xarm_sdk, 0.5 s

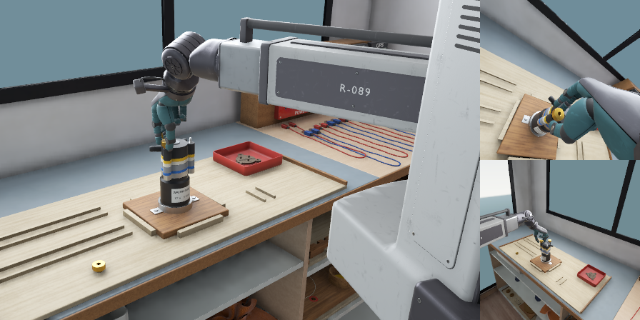R 595 349 200, -1 -2 -100, 100 10 -1, 28, tips 14 26 122, 24 69 123, 6 69 123, -7 29 69, -17 30 61. Base. Camera -399 533 572, 87 -31 -38, -32 -95 3
arm.set_servo_cartesian([594.7, 348.5, 199.6, -179.3, 1.2, 95.5])
arm.set_gripper_position(256)
arm.move_thumb(14.3, 25.6, 121.7)
arm.move_index(24.0, 68.8, 123.2)
arm.move_middle(5.7, 68.7, 123.1)
arm.move_ring(-7.5, 28.6, 69.4)
arm.move_little(-17.2, 30.4, 60.9)
base.move(0.0, 0.0, 0.0)

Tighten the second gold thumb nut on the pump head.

arm.set_servo_cartesian([593.8, 346.6, 198.8, -179.2, 0.1, 161.5])
arm.set_gripper_position(259)
arm.move_thumb(14.2, 25.1, 121.4)
arm.move_index(24.0, 68.5, 123.1)
arm.move_middle(5.8, 68.5, 123.2)
arm.move_ring(-8.3, 31.3, 76.8)
arm.move_little(-17.7, 32.0, 68.9)
base.move(-0.1, -0.2, 0.0)
